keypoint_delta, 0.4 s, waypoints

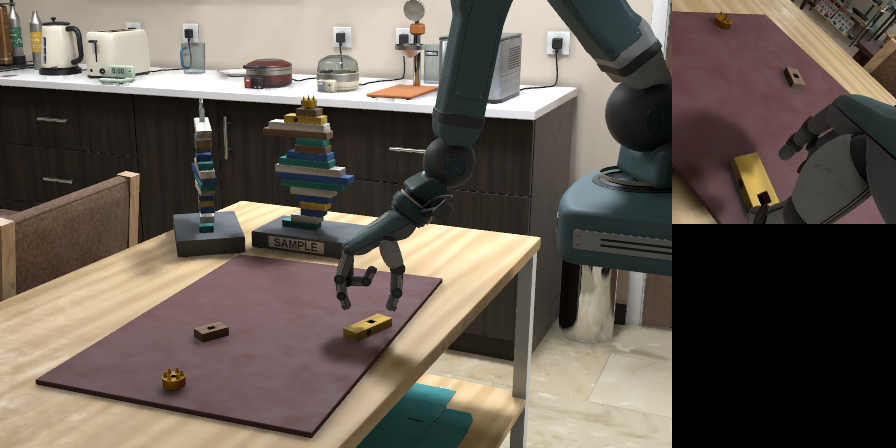R 44 470 1236, -2 99 -17, -100 0 10, 33, tips 15 13 124, 15 80 125, 6 44 74. Base. Camera 526, 0 27 96, 100 1 0

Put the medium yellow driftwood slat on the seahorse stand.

R499531499504501500495501500t500500500i500500500m500500499 B500500500
